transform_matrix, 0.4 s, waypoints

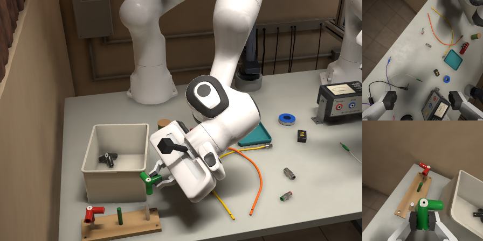R 658 -314 114, 33 -81 -49, -83 -49 26, 15. L 520 221 300, 5 -43 -90, -64 -70 30, 80. Camera 1402 -259 759, -84 0 -55, 1 100 -1
right matrix: 0.444 -0.834 0.326 0.658 -0.322 -0.488 -0.811 -0.314 0.836 0.255 -0.486 0.114; gripper: 0.015
left matrix: 0.765 -0.642 0.047 0.520 -0.564 -0.703 -0.432 0.221 0.311 0.304 -0.901 0.300; gripper: 0.080

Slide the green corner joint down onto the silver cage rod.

right matrix: 0.452 -0.832 0.321 0.674 -0.315 -0.486 -0.815 -0.319 0.835 0.267 -0.482 0.101; gripper: 0.000
left matrix: 0.765 -0.642 0.046 0.520 -0.564 -0.704 -0.432 0.221 0.310 0.305 -0.901 0.300
